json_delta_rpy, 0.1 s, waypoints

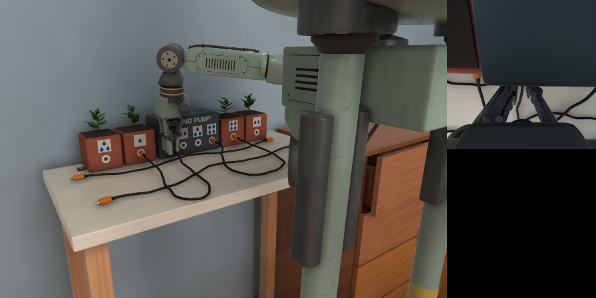R 740 37 45, 13 0 -99, 1 -100 1, 13. Base. Camera -136 432 315, 80 -52 -28, -55 -84 -1

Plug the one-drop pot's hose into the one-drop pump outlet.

{"arm": {"position": {"x": 0.3, "y": -0.1, "z": 0.1}, "rotation": {"roll": 0.2, "pitch": -0.4, "yaw": 0.1}, "grip": 0.25}, "base": {"forward": -0.3, "left": -0.4, "turn_left": 0.0}}
